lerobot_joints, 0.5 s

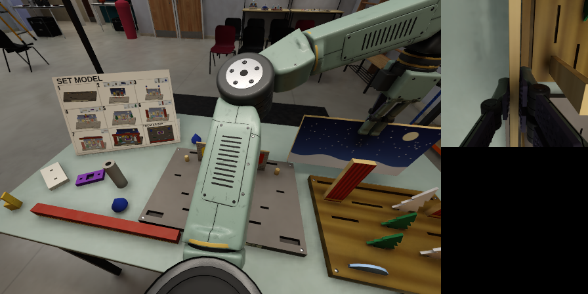R joints 19 119 79 73 65 107 16, 491 -476 203, 0 0 -100, -91 41 0, 8. Torso joints 607. Base. Camera 236 -20 467, 71 -17 -69, -23 -97 0
{"j1.pos": 18.8, "j2.pos": 118.6, "j3.pos": 79.2, "j4.pos": 73.4, "j5.pos": 64.7, "j6.pos": 106.8, "j7.pos": 15.6, "grip.pos": 7, "t1.pos": 606.6, "forward.pos": 0.0, "left.pos": 0.0, "turn_left.pos": 0.0}

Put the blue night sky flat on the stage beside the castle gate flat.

{"j1.pos": -1.5, "j2.pos": 116.9, "j3.pos": 72.2, "j4.pos": 86.6, "j5.pos": 62.9, "j6.pos": 107.4, "j7.pos": 20.8, "grip.pos": 0, "t1.pos": 606.7, "forward.pos": -0.1, "left.pos": 0.1, "turn_left.pos": 0.0}
